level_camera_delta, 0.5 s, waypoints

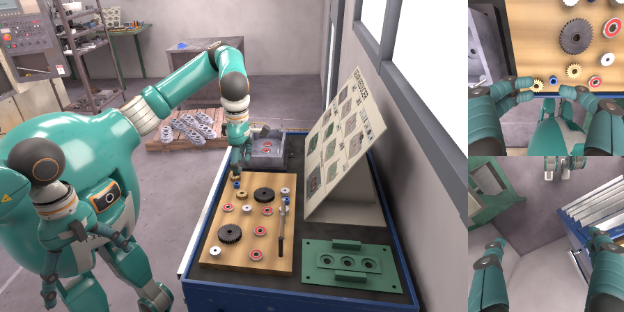R -304 461 388, 0 100 0, 60 0 80, 126, tips 0 -75 146, 12 74 147, -12 74 147. L -20 494 741, 1 100 1, -25 1 -97, 34, tips 0 27 129, 12 -25 131, -12 -25 131. Base. Camera 1534, -4 52 85, 100 8 0

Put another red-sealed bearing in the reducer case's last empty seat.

R500500500500500500500i500500500m500500500 L462519402499457500500t500500500i500500500m500500500 B500500500
